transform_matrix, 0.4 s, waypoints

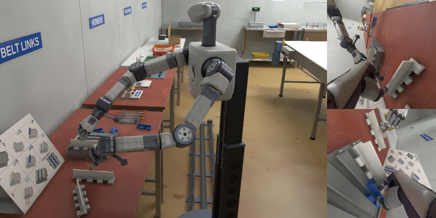R 723 -59 71, 52 -17 -84, 35 94 3, 8, tips 15 30 124, 15 63 125, 6 44 73, -10 41 65, -22 39 59. L 667 240 77, 58 -20 -79, 32 95 0, 9, tips 15 -29 124, 15 -64 125, 7 -43 74, -10 -40 66, -21 -39 59. Base. Camera 610 1558 848, -19 -91 -36, -98 20 0
right matrix: -0.777 0.350 0.524 0.723 0.309 0.936 -0.168 -0.059 -0.549 0.031 -0.835 0.071; gripper: 0.008; thumb: 0.015 0.030 0.124; index: 0.015 0.063 0.125; middle: 0.006 0.044 0.073; ring: -0.010 0.041 0.065; little: -0.022 0.039 0.059
left matrix: -0.750 0.324 0.576 0.667 0.255 0.946 -0.201 0.240 -0.610 -0.004 -0.792 0.077; gripper: 0.009; thumb: 0.015 -0.029 0.124; index: 0.015 -0.064 0.125; middle: 0.007 -0.043 0.074; ring: -0.010 -0.040 0.066; little: -0.021 -0.039 0.059
base: 0.000 0.000 0.000

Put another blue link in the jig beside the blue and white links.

right matrix: -0.797 0.276 0.538 0.716 0.243 0.961 -0.132 -0.084 -0.553 0.026 -0.833 0.089; gripper: 0.010; thumb: 0.015 0.029 0.124; index: 0.015 0.064 0.125; little: -0.021 0.039 0.060
